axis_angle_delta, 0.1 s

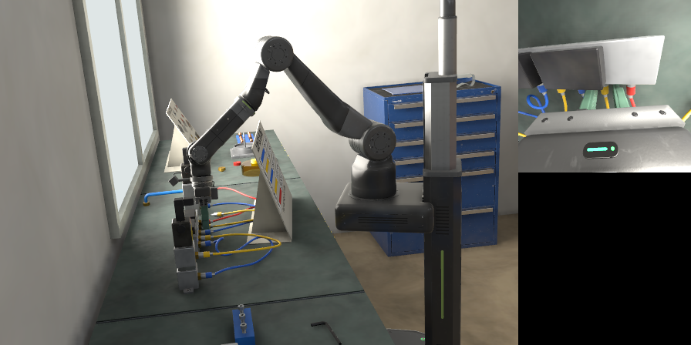R 541 289 40, -6 18 -98, 36 -91 -19, 26. Base. Camera -165 1883 678, 30 -92 -27, -95 -29 -8

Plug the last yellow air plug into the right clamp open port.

position: -0.2 -0.1 0.4; rotation: 0.14 -0.90 -0.41 0.1
base: 0.0 0.0 0.0
